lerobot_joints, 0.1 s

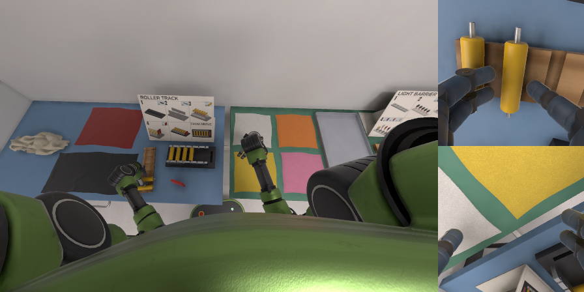R joints -7 -17 112 -28 -64 -123, 427 -212 927, 10 10 -99, -75 67 -1, 99, tips 0 -59 145, 12 58 147, -12 57 146. L joints 34 -13 97 23 -59 135, 361 378 845, -12 1 -99, 99 -6 -12, 31, tips 0 24 145, 12 -24 146, -12 -24 147. Torso joints 781. Base. Head -9 66. Camera 91 -9 1764, 40 -6 -91, -15 -99 0
{"right_j1.pos": -7.1, "right_j2.pos": -16.7, "right_j3.pos": 112.0, "right_j4.pos": -27.8, "right_j5.pos": -63.9, "right_j6.pos": -122.9, "right_grip.pos": 79, "right_thumb_x.pos": 0.0, "right_thumb_y.pos": -58.9, "right_thumb_z.pos": 145.4, "right_index_x.pos": 11.5, "right_index_y.pos": 57.5, "right_index_z.pos": 146.6, "right_middle_x.pos": -11.5, "right_middle_y.pos": 57.5, "right_middle_z.pos": 146.4, "left_j1.pos": 34.0, "left_j2.pos": -13.5, "left_j3.pos": 97.3, "left_j4.pos": 23.0, "left_j5.pos": -58.5, "left_j6.pos": 134.8, "left_grip.pos": 25, "left_thumb_x.pos": 0.0, "left_thumb_y.pos": 24.5, "left_thumb_z.pos": 145.3, "left_index_x.pos": 11.5, "left_index_y.pos": -23.7, "left_index_z.pos": 146.4, "left_middle_x.pos": -11.5, "left_middle_y.pos": -23.6, "left_middle_z.pos": 146.9, "t1.pos": 781.4, "forward.pos": 0.0, "left.pos": 0.0, "turn_left.pos": 0.0, "pan.pos": -8.6, "tilt.pos": 65.8}

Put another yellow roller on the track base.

{"right_j1.pos": -7.1, "right_j2.pos": -16.7, "right_j3.pos": 112.0, "right_j4.pos": -27.8, "right_j5.pos": -63.9, "right_j6.pos": -122.9, "right_grip.pos": 79, "right_thumb_x.pos": 0.0, "right_thumb_y.pos": -59.1, "right_thumb_z.pos": 145.4, "right_index_x.pos": 11.5, "right_index_y.pos": 57.9, "right_index_z.pos": 146.6, "right_middle_x.pos": -11.5, "right_middle_y.pos": 57.8, "right_middle_z.pos": 146.4, "left_j1.pos": 34.0, "left_j2.pos": -13.1, "left_j3.pos": 94.6, "left_j4.pos": 23.5, "left_j5.pos": -56.4, "left_j6.pos": 133.7, "left_grip.pos": 25, "left_thumb_x.pos": 0.0, "left_thumb_y.pos": 24.5, "left_thumb_z.pos": 145.2, "left_index_x.pos": 11.5, "left_index_y.pos": -23.2, "left_index_z.pos": 146.4, "left_middle_x.pos": -11.5, "left_middle_y.pos": -23.8, "left_middle_z.pos": 146.9, "t1.pos": 781.4, "forward.pos": 0.0, "left.pos": 0.0, "turn_left.pos": 0.0, "pan.pos": -8.5, "tilt.pos": 65.8}
